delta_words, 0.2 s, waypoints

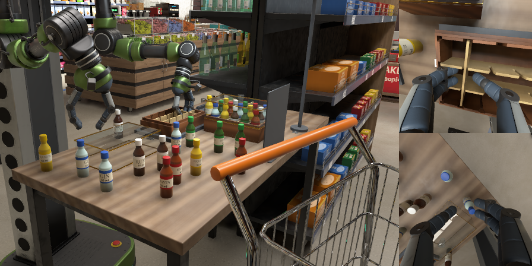R -274 279 877, -15 99 -5, -94 -16 -30, 32, tips 0 -25 146, 12 24 147, -12 24 147. L -52 388 1389, 9 99 14, -53 17 -83, 26, tips 0 22 145, 12 -21 147, -12 -21 146. Base. Camera 1283, 1 32 95, 100 -3 0

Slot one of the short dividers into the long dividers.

R right 0 open 1t500500500i500501500m500501500 L up 12 open 1t500500500i500500500m500500500 B500500500
